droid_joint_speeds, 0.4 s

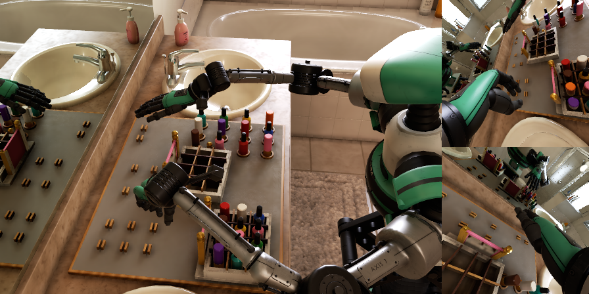R joints 79 39 -56 91 41 -77 44, 669 -186 151, 17 -1 -99, 98 -5 17, 30, tips 56 104 75, 27 144 97, 4 153 102, -18 145 97, -39 123 85. L joints 95 47 -64 78 101 -79 -30, 600 197 204, 0 -1 -100, -50 87 -1, 14, tips 15 -32 124, 24 -61 125, 6 -61 126, -10 -40 66, -21 -40 59. Torso joints 211. Base. Camera 391 873 972, 10 -76 -64, -99 -12 -1

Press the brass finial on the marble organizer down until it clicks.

[-0.30, 0.13, -0.12, 0.23, -0.70, 0.52, 0.44, 0.70, 0.000, 0.000, 0.000, 0.000, 0.000, 0.000, 0.000, 0.000, 0.000, 0.000, 0.000, 0.000, 0.000, 0.000, 0.000, 0.00, 0.00, 0.00, 0.00, 0.00, 0.00, 0.00, 0.86, 0.000, 0.000, 0.000, 0.000, 0.000, 0.000, 0.000, 0.000, 0.000, 0.000, 0.000, 0.000, 0.000, 0.000, 0.000, 0.000, 0.000, 0.000, 0.000]
